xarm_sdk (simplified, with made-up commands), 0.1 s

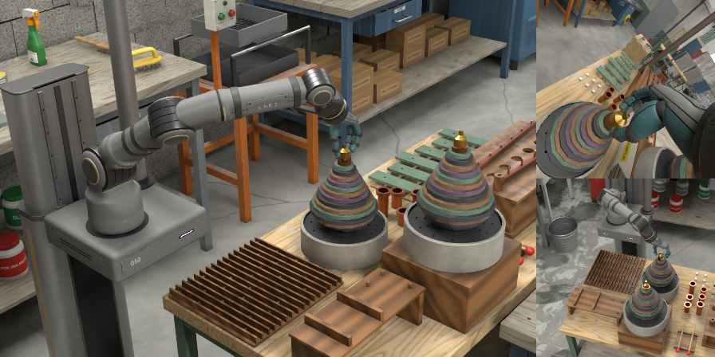R 455 373 263, 1 -1 -100, 1 100 -1, 33, tips 12 16 104, 20 62 105, 6 62 105. Base. Camera 1501 -949 1089, -62 63 -47, 73 68 -4
arm.set_servo_cartesian([454.7, 372.9, 262.9, -179.3, 0.4, 179.6])
arm.set_gripper_position(351)
arm.move_thumb(12.3, 16.0, 104.4)
arm.move_index(20.2, 61.6, 105.0)
arm.move_middle(5.6, 62.1, 105.0)
base.move(0.0, 0.0, 0.0)

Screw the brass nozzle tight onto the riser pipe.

arm.set_servo_cartesian([455.8, 373.1, 261.6, -179.8, -0.1, 202.4])
arm.move_thumb(12.0, 15.5, 103.7)
arm.move_index(20.2, 61.3, 104.9)
arm.move_middle(5.6, 62.2, 104.9)
base.move(0.1, -0.2, 0.0)
